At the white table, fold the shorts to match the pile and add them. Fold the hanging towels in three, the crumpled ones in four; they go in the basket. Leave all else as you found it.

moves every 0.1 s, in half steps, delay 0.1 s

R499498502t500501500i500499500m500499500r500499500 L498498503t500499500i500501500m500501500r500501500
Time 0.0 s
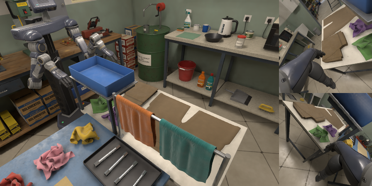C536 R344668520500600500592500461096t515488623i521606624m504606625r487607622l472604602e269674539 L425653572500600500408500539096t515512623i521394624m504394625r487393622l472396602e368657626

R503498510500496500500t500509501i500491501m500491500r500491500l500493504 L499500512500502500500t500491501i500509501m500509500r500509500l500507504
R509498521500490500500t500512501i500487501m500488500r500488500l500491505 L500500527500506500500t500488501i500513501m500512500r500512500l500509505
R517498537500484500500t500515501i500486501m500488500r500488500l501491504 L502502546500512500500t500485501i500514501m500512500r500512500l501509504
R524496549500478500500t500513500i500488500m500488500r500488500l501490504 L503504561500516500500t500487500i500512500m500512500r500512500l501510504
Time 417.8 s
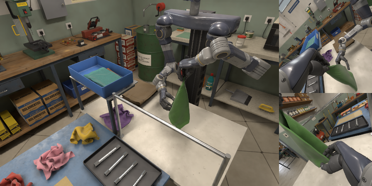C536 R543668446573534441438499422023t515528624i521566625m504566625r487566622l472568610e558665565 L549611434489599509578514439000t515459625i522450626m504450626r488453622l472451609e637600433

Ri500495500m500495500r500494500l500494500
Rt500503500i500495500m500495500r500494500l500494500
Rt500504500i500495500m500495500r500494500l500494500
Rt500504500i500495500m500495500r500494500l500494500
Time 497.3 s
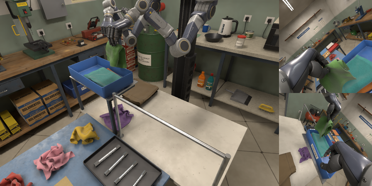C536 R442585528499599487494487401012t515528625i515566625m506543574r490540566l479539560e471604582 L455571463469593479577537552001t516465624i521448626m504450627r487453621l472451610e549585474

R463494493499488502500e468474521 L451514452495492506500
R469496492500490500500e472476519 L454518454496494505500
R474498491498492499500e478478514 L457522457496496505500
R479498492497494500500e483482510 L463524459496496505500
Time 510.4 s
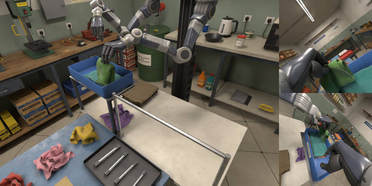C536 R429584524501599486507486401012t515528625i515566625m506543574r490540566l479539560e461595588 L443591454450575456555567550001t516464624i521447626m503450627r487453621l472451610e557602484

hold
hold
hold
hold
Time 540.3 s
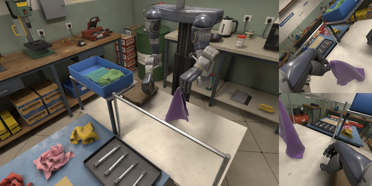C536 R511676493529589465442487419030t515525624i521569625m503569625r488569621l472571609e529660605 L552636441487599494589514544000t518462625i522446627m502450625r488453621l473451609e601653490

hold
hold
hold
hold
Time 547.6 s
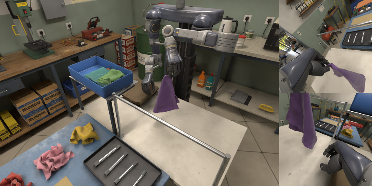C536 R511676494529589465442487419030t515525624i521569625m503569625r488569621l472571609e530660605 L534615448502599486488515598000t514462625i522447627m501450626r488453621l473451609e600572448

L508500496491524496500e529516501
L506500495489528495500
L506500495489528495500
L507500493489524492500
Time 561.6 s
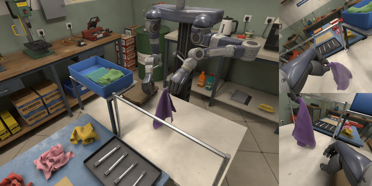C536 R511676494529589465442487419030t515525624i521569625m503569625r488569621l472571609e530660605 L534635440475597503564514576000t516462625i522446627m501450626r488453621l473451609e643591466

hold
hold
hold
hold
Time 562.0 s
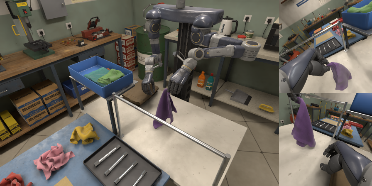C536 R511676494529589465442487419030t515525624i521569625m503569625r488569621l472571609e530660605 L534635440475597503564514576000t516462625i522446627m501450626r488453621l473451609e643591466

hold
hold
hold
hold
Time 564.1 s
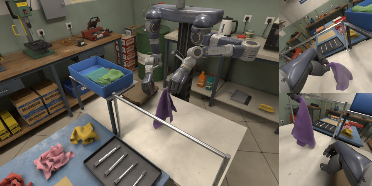C536 R511676494529589465442487419030t515525624i521569625m503569625r488569621l472571609e530660605 L534634439476597501557513581000t516462625i523446627m501449626r488453621l473451609e640591464

L496480492502470494500e460470471
L496482492501468496500
L495484494501468496500
L495488494504470495500
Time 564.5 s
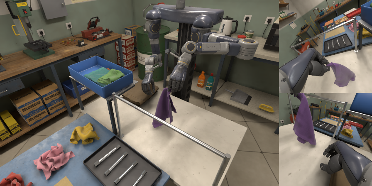C536 R511676494529589465442487419030t515525624i521569625m503569625r488569621l472571609e529660605 L533630436481598497538510592000t515462625i523446627m501449626r488453621l473451609e632586458

L497490493504470495500
L497494493505470494500
L497496493506470495500e454482482
L497496493507470497500
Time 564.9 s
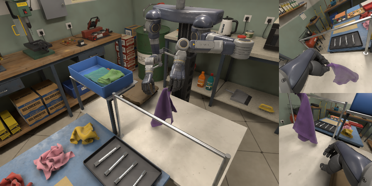C536 R511676494529589465442487419030t515525624i521569625m503569625r488569621l472571609e529660605 L533628434485599496516506599000t514462625i523446627m501449626r488453621l473451609e623583453

L497496493507470497500
L497496493508470496500t507456476
L497496493508470496500
L497498493508470499500
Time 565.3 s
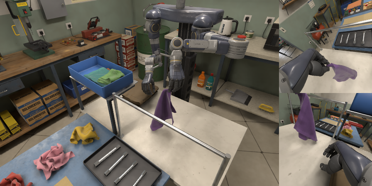C536 R511676494529589465442487419030t515525624i521569625m503569625r488569621l472571609e530660605 L532628432488599499493500600000t514462625i523446627m501449626r488453621l473451609e614581450

L499498494508470499500e466496493
L499498494508470499500
L498498496508470499500e466484495
L497498498508468499500e470468498
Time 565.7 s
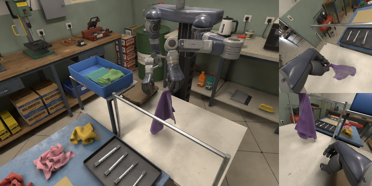C536 R511676494529589465442487419030t515525624i521569625m503569625r488569621l472571609e530660605 L532628430489599503471494595000t513462625i523446627m501448626r488453621l473451609e607580448

L498496496508468499500e473462500
L495496496507470500500e472464502
L495498496507470500500e472472502
L497498498507470500500
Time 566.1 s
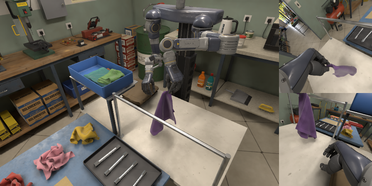C536 R511676494529589465442487419030t515525624i521569625m503569625r488569621l472571609e530660605 L531628429489599507449488585000t512462625i523447627m501448626r488453621l473451609e601573448

L498498499507470500500e477488501
L498498499506470502500
L498498499506470502500e479488502
L497498500508472503500
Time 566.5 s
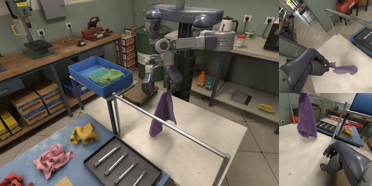C536 R511676494529589465442487419030t515525624i521569625m503569625r488569621l472571609e530660605 L530628428486599509431484570000t512462625i523447626m501448626r488453621l473451609e596570448

L497498500506474502500e479488502
L499500502504480501500
L500498500503486502500
L502498501502492501500
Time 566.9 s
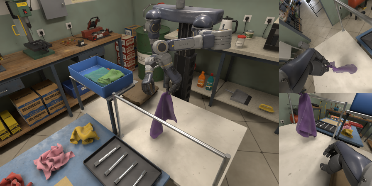C536 R511676494529589465442487419030t515525624i521569625m503569625r488569621l472571609e530660605 L529628427483598511419480555000t511462625i523448626m501448626r488453621l473451609e592568449

hold
L500498503
L500498503500500500500
hold
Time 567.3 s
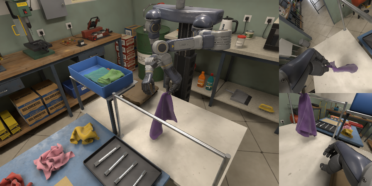C536 R511676494529589465442487419030t515525624i521569625m503569625r488569621l472571609e530660605 L529628427482598511417479552000t511462625i523448626m501448626r488453621l473451609e592568449

hold
hold
hold
hold
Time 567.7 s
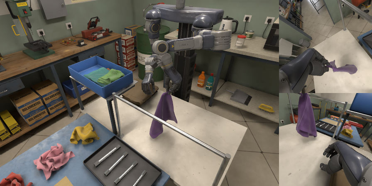C536 R511676494529589465442487419030t515525624i521569625m503569625r488569621l472571609e530660605 L529628427482598511417479552000t511462625i523448626m501448626r488453621l473451609e592568449

hold
hold
hold
hold
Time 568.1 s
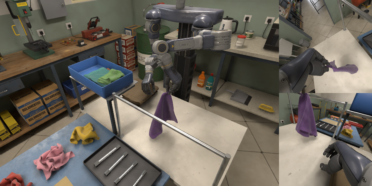C536 R511676494529589465442487419030t515525624i521569625m503569625r488569621l472571609e530660605 L529628427482598511417479552000t511462625i523448626m501448626r488453621l473451609e592568449

hold
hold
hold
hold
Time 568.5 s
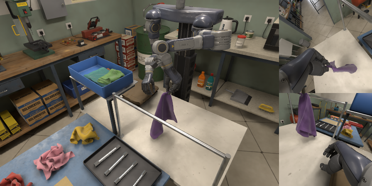C536 R511676494529589465442487419030t515525624i521569625m503569625r488569621l472571609e530660605 L529628427482598511417479552000t511462625i523448626m501448626r488453621l473451609e592568449

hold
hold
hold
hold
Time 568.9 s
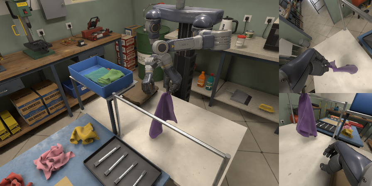C536 R511676494529589465442487419030t515525624i521569625m503569625r488569621l472571609e530660605 L529628427482598511417479552000t511462625i523448626m501448626r488453621l473451609e592568449

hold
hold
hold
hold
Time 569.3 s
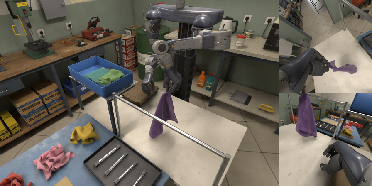C536 R511676494529589465442487419030t515525624i521569625m503569625r488569621l472571609e530660605 L529628427482598511417479552000t511462625i523448626m501448626r488453621l473451609e592568449

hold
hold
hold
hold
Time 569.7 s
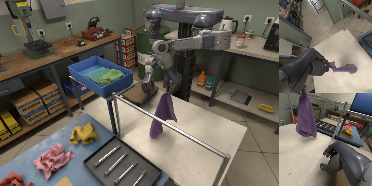C536 R511676494529589465442487419030t515525624i521569625m503569625r488569621l472571609e530660605 L529628427482598511417479552000t511462625i523448626m501448626r488453621l473451609e592568449

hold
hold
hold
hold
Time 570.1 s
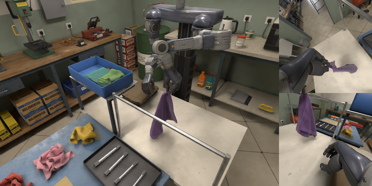C536 R511676494529589465442487419030t515525624i521569625m503569625r488569621l472571609e530660605 L529628427482598511417479552000t511462625i523448626m501448626r488453621l473451609e592568449

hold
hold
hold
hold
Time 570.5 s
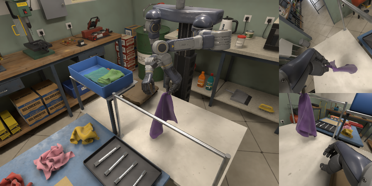C536 R511676494529589465442487419030t515525624i521569625m503569625r488569621l472571609e530660605 L529628427482598511417479552000t511462625i523448626m501448626r488453621l473451609e592568449

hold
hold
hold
L503498502499500494500
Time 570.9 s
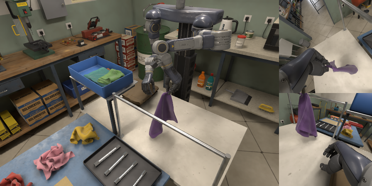C536 R511676494529589465442487419030t515525624i521569625m503569625r488569621l472571609e530660605 L529628427482598511417479552000t511462625i523448626m501448626r488453621l473451609e592568449

L509498501498500489500
L512498501496502485500
L516498499495504479500
L518500498496504475500e470480508
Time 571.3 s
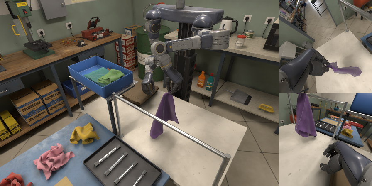C536 R511676494529589465442487419030t515525624i521569625m503569625r488569621l472571609e530660605 L532628427491599509416488553000t511462625i523447626m501448627r488453621l473451609e590568449

L518500498494502474500e467480508
L521500498494502474500e467482508
L521500498496504472500e465478511
L521500498496504472500e466486510
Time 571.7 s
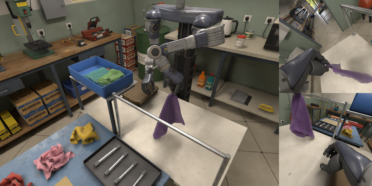C536 R511676494529589465442487419030t515525624i521569625m503569625r488569621l472571609e530660605 L537628425512599506417506555000t511461625i523447626m501447627r488453621l473451609e584564451

L521500498494504474500e468496507
L521502498494504474500e466492510
L521502498494504474500e461486513
L518500498494502474500e462488515
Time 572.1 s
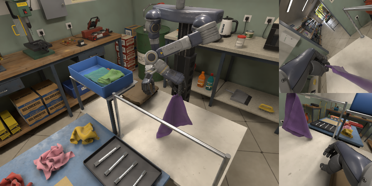C536 R511676494529589465442487419030t515525624i521569625m503569625r488569621l472571609e530660605 L542629424532595502422525557000t510461625i523448626m501447627r488453621l473451609e577561453

L517500500495502476500e463492513
L514502501496502482500t510457476e473496510
L510500500498502486500e480498508
L506500502e486500505
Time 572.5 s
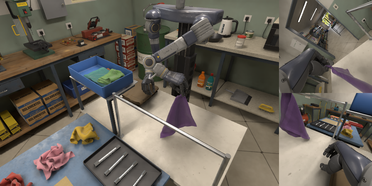C536 R511676494529589465442487419030t515525624i521569625m503569625r488569621l472571609e530660605 L546629423546589498428539557000t510461625i523448626m501447627r488453621l473451609e570559456

hold
hold
hold
hold
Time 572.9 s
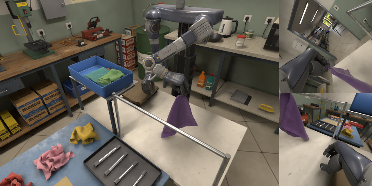C536 R511676494529589465442487419030t515525624i521569625m503569625r488569621l472571609e530660605 L547629423548588498429541557000t509461625i522449626m501447627r488453621l473451609e569558456

hold
hold
hold
hold
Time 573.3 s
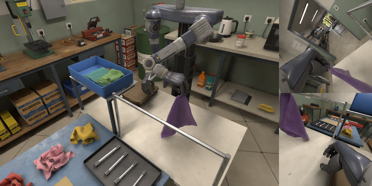C536 R511676494529589465442487419030t515525624i521569625m503569625r488569621l472571609e530660605 L547629423548588498429541557000t509461625i522449626m501447627r488453621l473451609e569558456

hold
hold
hold
hold
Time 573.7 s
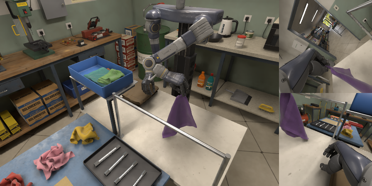C536 R511676494529589465442487419030t515525624i521569625m503569625r488569621l472571609e530660605 L547629423548588498429541557000t509461625i522449626m501447627r488453621l473451609e569558456

hold
hold
hold
hold
R500494503e497494498 L500492503e498496499
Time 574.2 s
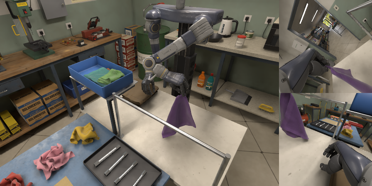C536 R511676494529589465442487419030t515525624i521569625m503569625r488569621l472571609e530660605 L547629423548588498429541557000t509461625i522449626m501447627r488453621l473451609e569558456

R500480503e497480498 L500478503e498482499
R500464503e497466498 L502462501e497466500
R502456501e495460496 L500456503e497460500
R500460503e497458498 L500460503e498462499
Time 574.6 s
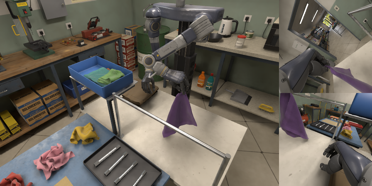C536 R511672494529589465442487419030t515525624i521569625m503569625r488569621l472571609e529656605 L547625423548588498429541557000t509461625i522449626m501447627r488453621l473451609e569554456

R500474503e498470499 L500474503e498476499
hold
L500498503
hold
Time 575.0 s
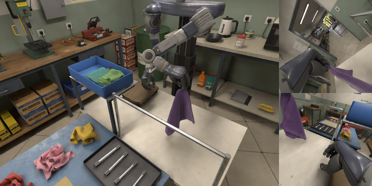C536 R511666494529589465442487419030t515525624i521569625m503569625r488569621l472571609e530650605 L547619423548588498429541557000t509461625i522449626m501447627r488453621l473451609e569548456

hold
hold
hold
hold
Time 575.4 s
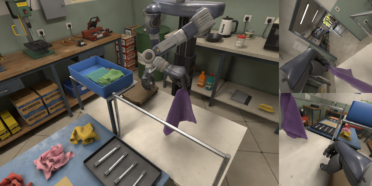C536 R511666494529589465442487419030t515525624i521569625m503569625r488569621l472571609e530650605 L547619423548588498429541557000t509461625i522449626m501447627r488453621l473451609e569548456

hold
hold
hold
hold
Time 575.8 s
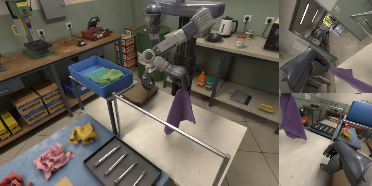C536 R511666494529589465442487419030t515525624i521569625m503569625r488569621l472571609e530650605 L547619423548588498429541557000t509461625i522449626m501447627r488453621l473451609e569548456

hold
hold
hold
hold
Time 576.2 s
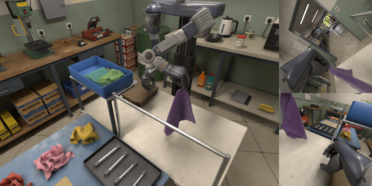C536 R511666494529589465442487419030t515525624i521569625m503569625r488569621l472571609e530650605 L547619423548588498429541557000t509461625i522449626m501447627r488453621l473451609e569548456

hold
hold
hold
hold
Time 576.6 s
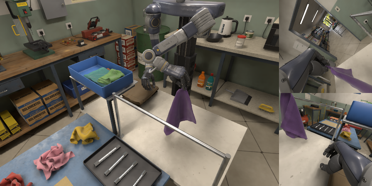C536 R511666494529589465442487419030t515525624i521569625m503569625r488569621l472571609e530650605 L547619423548588498429541557000t509461625i522449626m501447627r488453621l473451609e569548456

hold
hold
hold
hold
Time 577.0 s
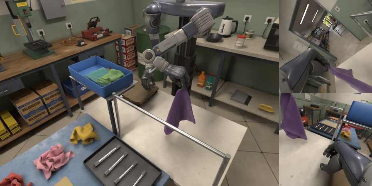C536 R511666494529589465442487419030t515525624i521569625m503569625r488569621l472571609e530650605 L547619423548588498429541557000t509461625i522450626m501447627r488453621l473451609e569548456

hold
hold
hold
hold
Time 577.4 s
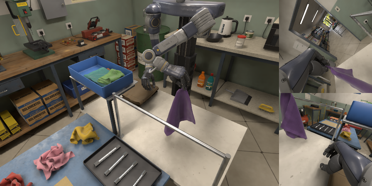C536 R511666494529589465442487419030t515525624i521569625m503569625r488569621l472571609e530650605 L547619423548588498429541557000t509461625i522450626m501447627r488453621l473451609e569548456

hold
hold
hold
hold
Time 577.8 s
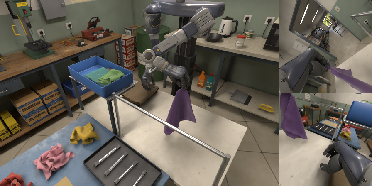C536 R511666494529589465442487419030t515525624i521569625m503569625r488569621l472571609e530650605 L547619423548588498429541557000t509461625i522450626m501447627r488453621l473451609e569548456

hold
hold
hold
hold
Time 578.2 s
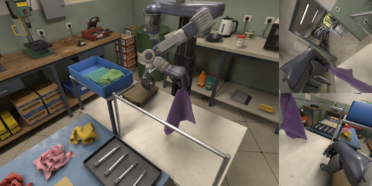C536 R511666494529589465442487419030t515525624i521569625m503569625r488569621l472571609e530650605 L547619423548588498429541557000t509461625i522450626m501447627r488453621l473451609e569548456

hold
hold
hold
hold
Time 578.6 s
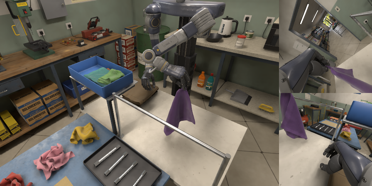C536 R511666494529589465442487419030t515525624i521569625m503569625r488569621l472571609e530650605 L547619423548588498429541557000t509461625i522450626m501447627r488453621l473451609e569548456

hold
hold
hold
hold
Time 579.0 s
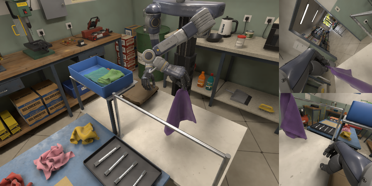C536 R511666494529589465442487419030t515525624i521569625m503569625r488569621l472571609e530650605 L547619423548588498429541557000t509461625i522450626m501447627r488453621l473451609e569548456

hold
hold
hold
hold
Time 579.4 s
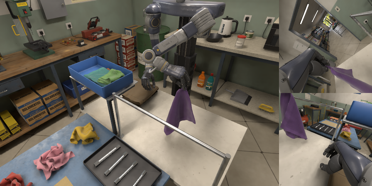C536 R511666494529589465442487419030t515525624i521569625m503569625r488569621l472571609e530650605 L547619423548588498429541557000t509461625i522450626m501447627r488453621l473451609e569548456

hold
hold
L506498495
L511498485499500502500
L514498478
